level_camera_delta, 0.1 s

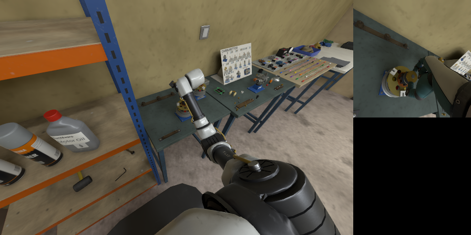R 65 465 590, 6 100 1, -16 0 99, 16, tips 16 25 107, 17 68 108, 7 45 63, -10 42 56, -22 42 51. Base. Head -31 46. Camera 611, 1 73 68, 100 -1 0

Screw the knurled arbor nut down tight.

R498501498500554509485t502510496i502489496m500500500r500500500l501499501 B500500500
